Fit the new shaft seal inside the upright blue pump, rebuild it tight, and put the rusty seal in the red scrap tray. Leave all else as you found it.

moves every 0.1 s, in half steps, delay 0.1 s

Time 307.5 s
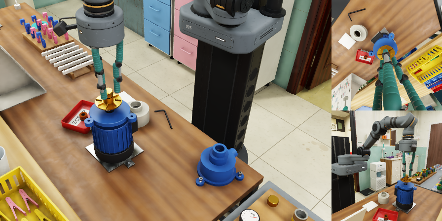C540 R465630425500600499570499429031e508557466

R500500500500406500500
R500500500501386502500
R500500500501384502500
R502500499501382502500
R500500500498382501500
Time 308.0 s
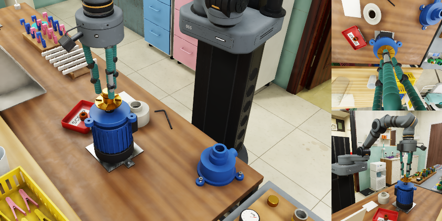C540 R465631425500600500598500522031e507553467

R500500500498382501500e498492504
R500498500501384502500
R502500499501384502500
R499500498500384500500
R497500499500384500500
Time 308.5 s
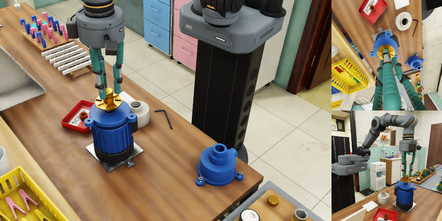C540 R465630425500600499523501597031e506551467

R498500501501382502500
R501500502499384503500
R502500499498384501500
R500500500500384500500
R498500501501384502500
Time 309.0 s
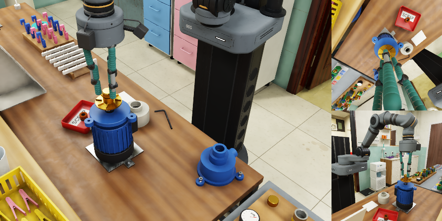C540 R465630425500600499422501562031e503547469

R500500500501384502500e495498503
R502498499501384502500
R502500499501384502500
R498500501500384500500
R498500501500384500500
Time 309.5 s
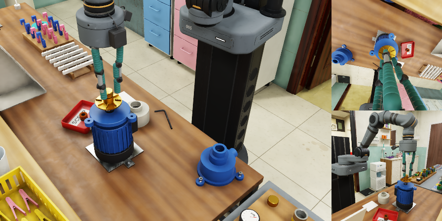C540 R465630425500600499410500457031e501546471

R500500500501382502500
R502500499501382502500
R502500499500392500483
R500500500500434500500e498498501
R498500501500478500500
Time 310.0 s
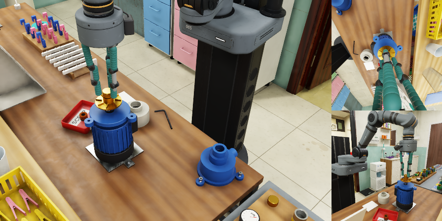C540 R465630425500600499483499401027e499545472

hold
hold
hold
hold
hold
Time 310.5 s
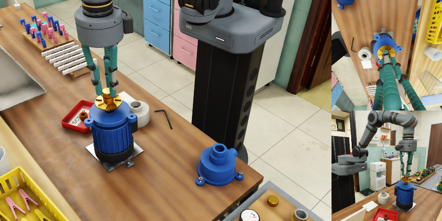C540 R465630425500600500485500401025e499545472

R501500497500508500500
R501500497499550498500
R501500497499596498500
R502500496499616498500
R501500497499618498500
